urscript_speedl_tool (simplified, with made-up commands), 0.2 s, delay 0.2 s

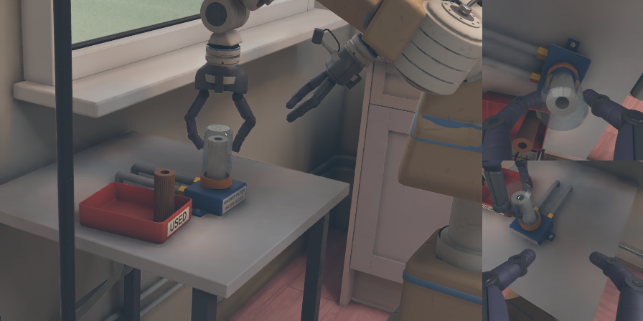R 122 419 1417, -69 72 3, 5 0 100, 66, tips 0 -41 146, 0 41 147. L -14 466 1336, 0 100 0, 99 0 -11, 48, tips 0 32 145, 0 -32 146. Base. Camera 585, 2 35 94, 100 -6 0

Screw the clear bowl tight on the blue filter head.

right: speedl(in_tool([0.000, 0.000, 0.000, 0.00, 0.00, 0.00]), a=5)
right: rq_move(121)
right: set_thumb([0.000, 0.000, 0.000])
right: set_index([0.000, 0.000, 0.000])
left: speedl(in_tool([0.000, 0.000, 0.000, 0.00, -0.01, -1.25]), a=5)
left: rq_move(144)
left: set_thumb([0.000, 0.000, 0.000])
left: set_index([0.000, 0.000, 0.000])
set_base([0.000, 0.000, 0.00])
